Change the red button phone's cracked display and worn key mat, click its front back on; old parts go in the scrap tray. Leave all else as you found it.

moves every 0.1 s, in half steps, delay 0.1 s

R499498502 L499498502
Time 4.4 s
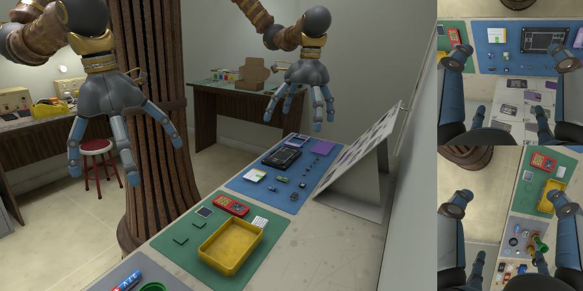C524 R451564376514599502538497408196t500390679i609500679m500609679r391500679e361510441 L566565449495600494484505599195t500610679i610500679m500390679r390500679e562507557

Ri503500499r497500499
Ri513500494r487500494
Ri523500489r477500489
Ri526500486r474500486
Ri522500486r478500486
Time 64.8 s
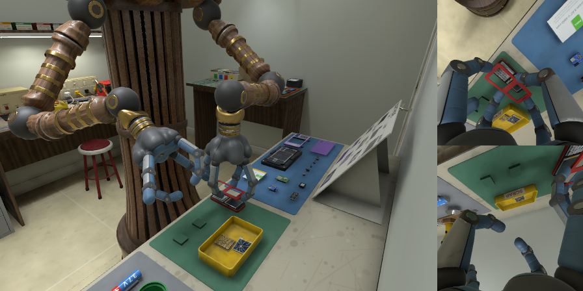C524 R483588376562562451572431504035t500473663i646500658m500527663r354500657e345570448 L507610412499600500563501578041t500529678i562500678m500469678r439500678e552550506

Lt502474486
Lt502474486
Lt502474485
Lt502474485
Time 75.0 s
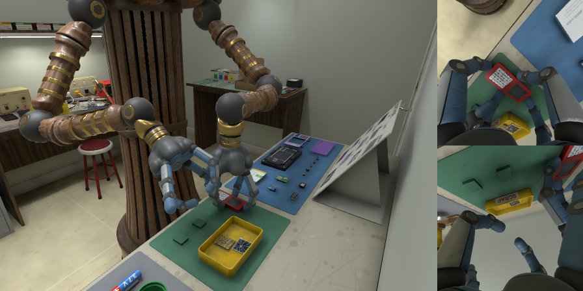C524 R492594377562561451572431505035t500473663i646500657m500527663r354500657e353573448 L508618412500600499562501578050t500535678i568501679m500465678r435500679e550553508

Lt500503500i503500500m500498500r496500500
Lt500503500i503500500m500498500
Lt500503500i503500500m500498500
Lt500504501i503500500m500498500r496500500
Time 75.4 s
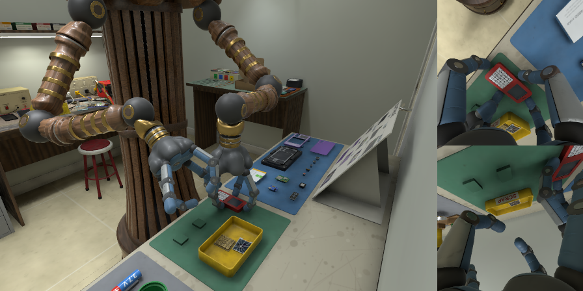C524 R491594377562561451572431505035t500473663i646500657m500527663r354500657e353573448 L508618412500600499562501578054t500537678i571501679m500463678r434500679e550553508

Lm500498500
Lm500497500
L501498504r496500500
R496496507 L501482504t500501500i501500500m500497501
R491492511 L501464504499500502500r496500500
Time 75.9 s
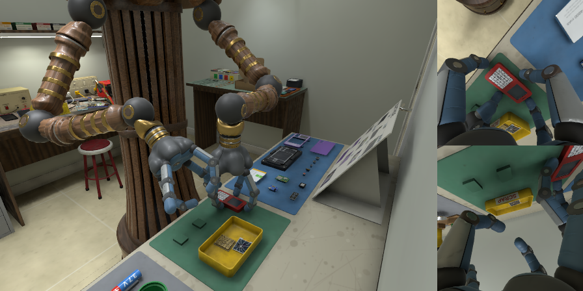C524 R491594377562561451572431505035t500473663i646500657m500527663r354500657e353573448 L508618412500600499562500578061t500541679i573501679m500460678r431500679e550553508

R486488517e489494497 L509444508486500508500t500501500i501500500m500498501r496500500e527498528
R483486520e485494498 L518436513470500513500t500501500i501500500e540514565
R481484522e487498504 L526452519461500518500
R484486523e488500508 L530474523459502522500
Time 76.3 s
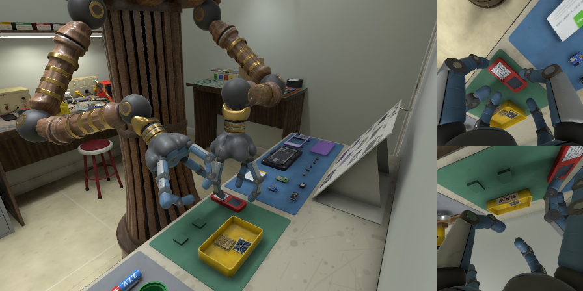C524 R488592379562561451572430505035t500473663i646500657m500527663r354500657e350573449 L510608412495599488562512577064t500542679i573501679m500458679r427500679e556554515

R483486520e489498505 L529484521457502523500
R486488515e492498502 L526488519456500521500
R487490514e494500502 L526488519458498521500
R489492512e496498501 L526486517460500520500
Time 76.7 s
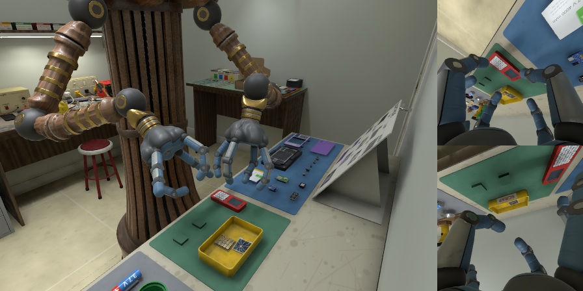C524 R485589384562561451572431505035t500473663i646500657m500527663r354500657e346574452 L517602416477586454557550565064t500542679i574501679m500458679r426500679e554572549

R490494509e496498501 L524486518460500520500
R493496506e498498501 L523490516462500519500
R495496506e501498498 L520490513467500516500
R499498502e503498497 L515492510476500511500
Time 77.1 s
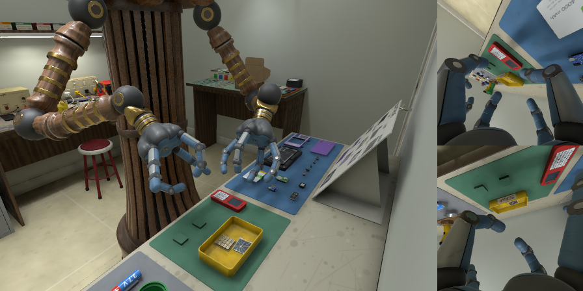C524 R483587385563561451572431505035t500473663i646500657m500527663r354500657e344573453 L522599418466565432547574547064t500542679i574501679m500458679r426500679e541582568

Re505500496 L508496506487500506500
hold
hold
L499498502
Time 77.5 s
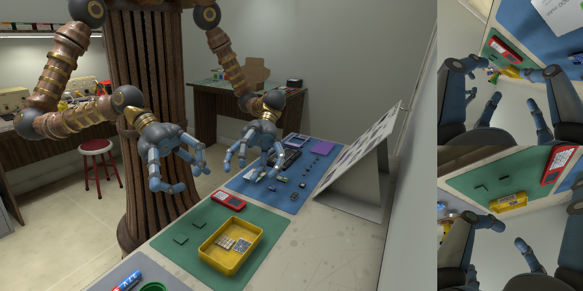C524 R483588385562561451572431505035t500473663i646500657m500527663r354500657e345574453 L523598419464557426544580540064t500542679i574501679m500458679r426500679e538584571

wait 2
R499498502
R496498501
hold
R499498502
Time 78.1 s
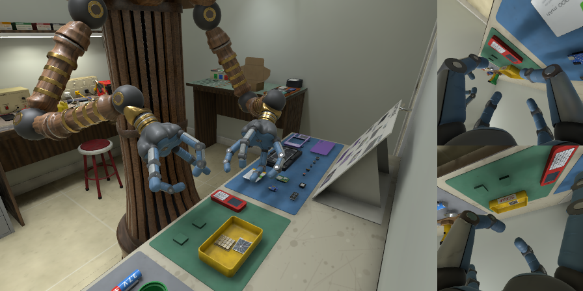C524 R483588385562561451572431505035t500473663i646500657m500527663r354500657e344574453 L523598419464557427544580541064t500542679i574501679m500458679r426500679e539584571

hold
hold
hold
hold
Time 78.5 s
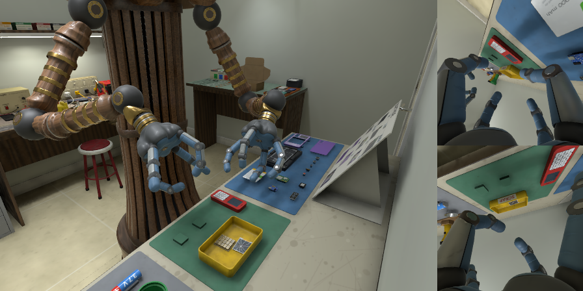C524 R483587385562561451572431505035t500473663i646500657m500527663r354500657e344574453 L523598419464557427544580541064t500542679i574501679m500458679r426500679e539584571

hold
hold
hold
hold
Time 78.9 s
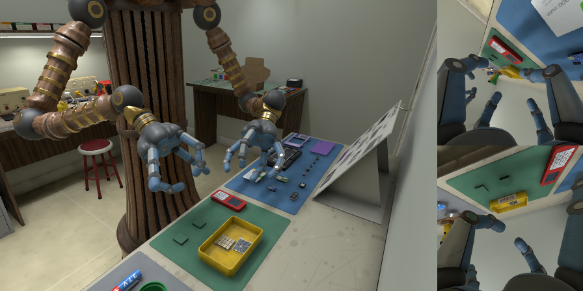C524 R483587385562561451572431505035t500473663i646500657m500527663r354500657e344574453 L523598419464557427544580541064t500542679i574501679m500458679r426500679e539584571

done
